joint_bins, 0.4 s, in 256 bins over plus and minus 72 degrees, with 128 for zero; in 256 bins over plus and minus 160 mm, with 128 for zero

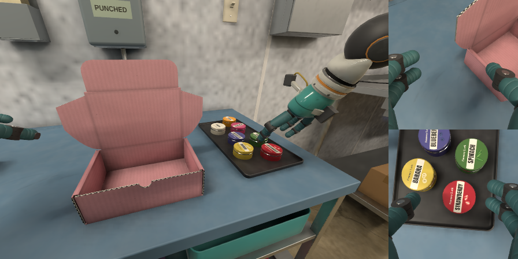R joints 26 72 -18 120 -126 68 -54, 478 -339 82, 50 8 -86, 15 -99 0, 79, tips 0 -49 145, 12 48 147, -12 48 147. L joints 29 68 -21 125 -120 43 -78, 499 197 158, 62 -54 -57, -65 -76 0, 79, tips 0 49 145, 12 -47 147, -12 -47 147. Torso joints 462. Base. Head -17 25. Camera 195 -27 262, 87 -26 -42, -29 -96 0

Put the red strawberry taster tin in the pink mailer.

126 127 127 125 126 125 126 117 128 137 128 128 119 128 128 119 128 128 128 128 128 128 128 128 160 128 128 128 128 128 128 128 128 128 128 128 128 128 128 128
